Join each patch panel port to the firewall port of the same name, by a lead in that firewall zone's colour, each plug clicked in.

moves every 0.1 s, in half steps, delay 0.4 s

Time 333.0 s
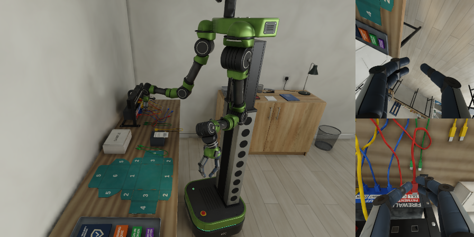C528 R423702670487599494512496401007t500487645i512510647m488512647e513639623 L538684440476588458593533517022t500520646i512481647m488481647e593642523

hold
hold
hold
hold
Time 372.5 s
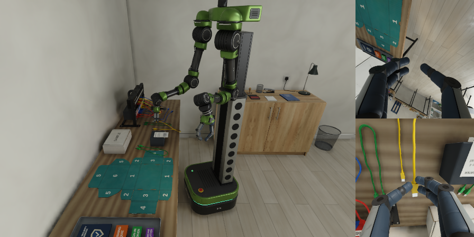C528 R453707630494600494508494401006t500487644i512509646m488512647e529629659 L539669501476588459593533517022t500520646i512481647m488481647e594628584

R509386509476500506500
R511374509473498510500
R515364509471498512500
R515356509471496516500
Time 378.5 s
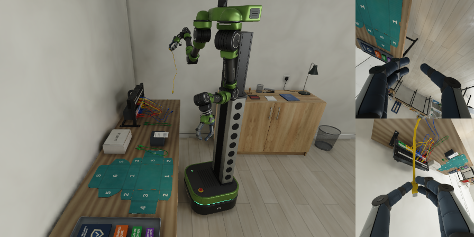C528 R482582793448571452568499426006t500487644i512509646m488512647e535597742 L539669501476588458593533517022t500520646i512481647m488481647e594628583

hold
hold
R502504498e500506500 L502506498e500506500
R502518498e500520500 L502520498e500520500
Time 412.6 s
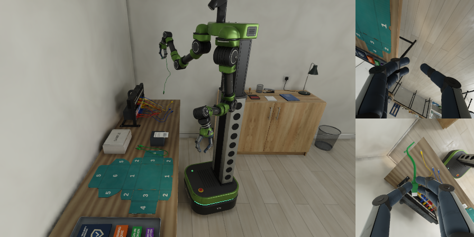C528 R460604801500600501578501437007t500487645i512510646m488512647e506610738 L539692501476588459593533517022t500520646i512481647m488481647e594650583

hold
hold
hold
hold
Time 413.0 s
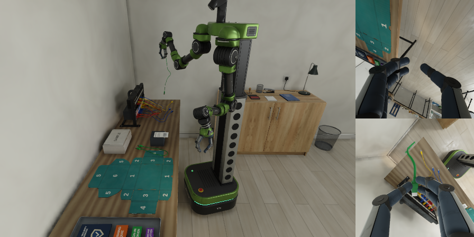C528 R460604801500600501578501437007t500487645i512510646m488512647e506609738 L539692501476588458593533517022t500520646i512481647m488481647e594650583

hold
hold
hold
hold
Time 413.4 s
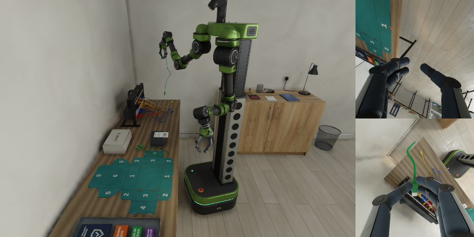C528 R460604801500600501578501437007t500487645i512510646m488512647e506609738 L539692501476588459593533517022t500520646i512481647m488481647e594650583

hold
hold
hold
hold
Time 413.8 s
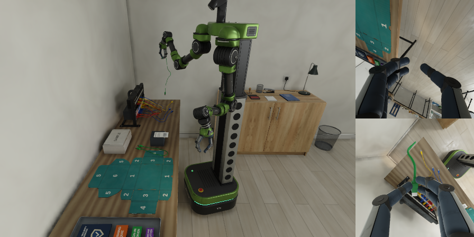C528 R460604801500600501578501437007t500487645i512510646m488512647e506609738 L539692501476588458593533517022t500520646i512481647m488481647e594650583

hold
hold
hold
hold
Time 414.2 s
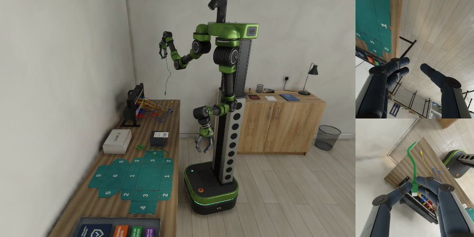C528 R460604801500600501578501437007t500487645i512510646m488512647e506609738 L539692501476588458593533517022t500520646i512481647m488481647e594650583

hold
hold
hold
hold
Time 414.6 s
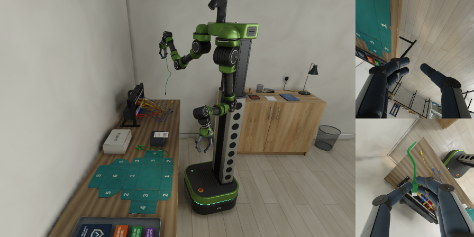C528 R460604801500600501578501437007t500487645i512510646m488512647e506609738 L539692501476588458593533517022t500520646i512481647m488481647e594650583

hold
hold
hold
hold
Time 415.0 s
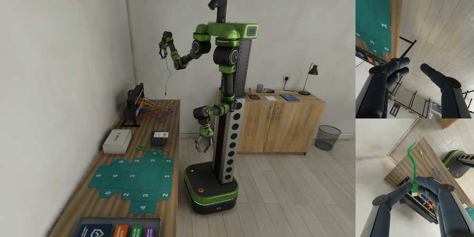C528 R460604801500600501578501437007t500487645i512510646m488512647e506609738 L539692501476588458593533517022t500520646i512481647m488481647e594650583

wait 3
R505498492
R505496486
R506496476
R506494466
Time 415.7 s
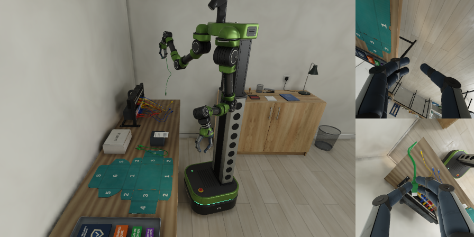C528 R460604801500600501578501437007t500487645i512510646m488512647e506609738 L539692501476588459593533517022t500520646i512481647m488481647e594650583

R507496458
R507494454
R509494453
R509494453
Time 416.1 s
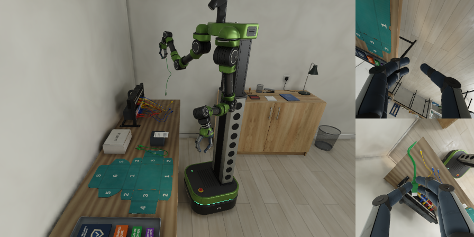C528 R460604799499600501578501437007t500487645i512510646m488512647e506610738 L539692501476588458593533517022t500520646i512481647m488481647e594650583

R509494457
R506494464
R506496474498500500500
R505496482
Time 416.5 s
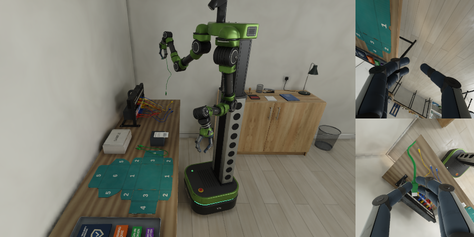C528 R461603792499600501578501437007t500487645i512510646m488512647e506613735 L539692501476588458593533517022t500520646i512481647m488481647e594650583

hold
hold
hold
hold
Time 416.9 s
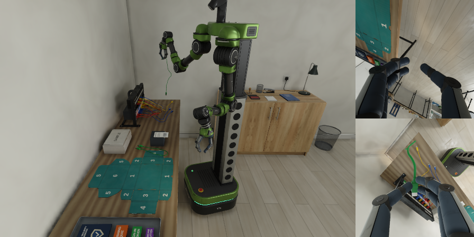C528 R462603787499600501578501437007t500487645i512510646m488512647e506616733 L539692501476588459593533517022t500520646i512481647m488481647e594650583

hold
hold
hold
hold
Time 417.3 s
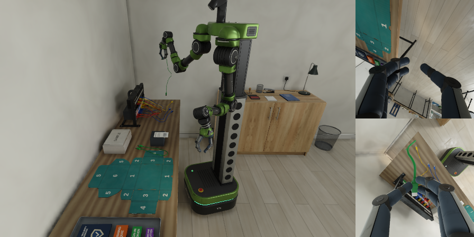C528 R462603786499600500578500437007t500487645i512510646m488512647e505616733 L539692501476588458593533517022t500520646i512481647m488481647e594650583

hold
hold
hold
hold
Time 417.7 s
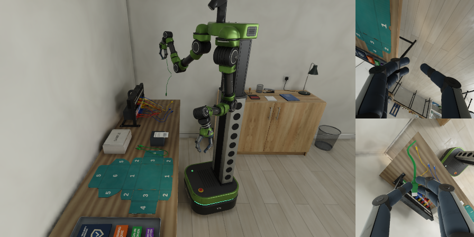C528 R462603786500600500578500437007t500487645i512510646m488512647e505616733 L539692501476588459593533517022t500520646i512481647m488481647e594650583

hold
hold
hold
hold
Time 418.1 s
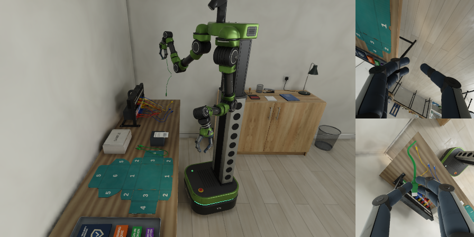C528 R462603786500600500578500437007t500487645i512510646m488512647e505616733 L539692501476588458593533517022t500520646i512481647m488481647e594650583

hold
hold
R502502494506492496500t500512495i500491496m500488495
R501506492511484491500t500511496m500489496
